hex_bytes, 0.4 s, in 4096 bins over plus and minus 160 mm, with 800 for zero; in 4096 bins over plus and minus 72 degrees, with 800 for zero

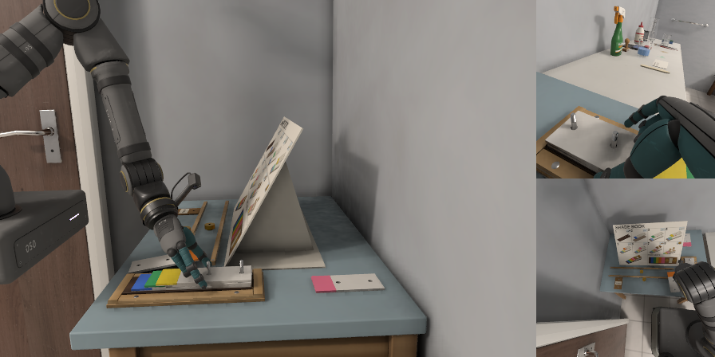R -116 288 630, 57 82 4, 4 1 -100, 44, tips 13 1 105, 13 78 105, 5 37 61. Base. Camera 1101, -1 20 98, 100 3 0

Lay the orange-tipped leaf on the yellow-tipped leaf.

7DA5D25BF8227727AA7417F47FE800800800800800800800800800800
